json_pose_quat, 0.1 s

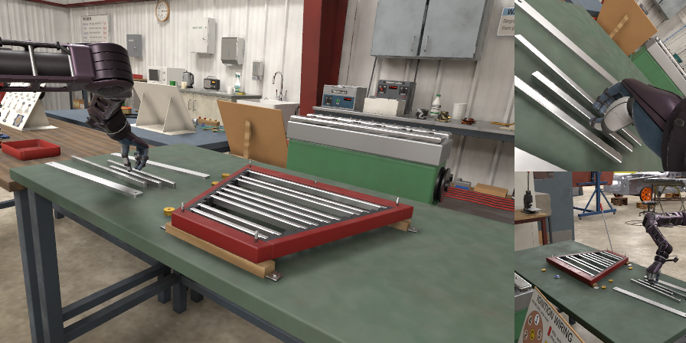R 576 -34 38, 0 0 -100, 100 2 0, 16, tips 12 25 105, 20 53 105, 5 53 105, -8 34 55, -18 33 50. Base. Camera -43 -928 335, 79 56 -27, 59 -80 7
{"arm": {"position": [0.576, -0.034, 0.038], "rotation": [0.000, -0.701, -0.714, 0.000], "gripper": 0.016, "thumb": [0.012, 0.025, 0.105], "index": [0.020, 0.053, 0.105], "middle": [0.005, 0.053, 0.105], "ring": [-0.008, 0.034, 0.055], "little": [-0.018, 0.033, 0.050]}, "base": [0.000, 0.000, 0.000]}

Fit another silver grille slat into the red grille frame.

{"arm": {"position": [0.576, -0.035, 0.024], "rotation": [0.001, -0.700, -0.714, 0.000], "thumb": [0.012, 0.025, 0.104], "little": [-0.018, 0.032, 0.049]}}
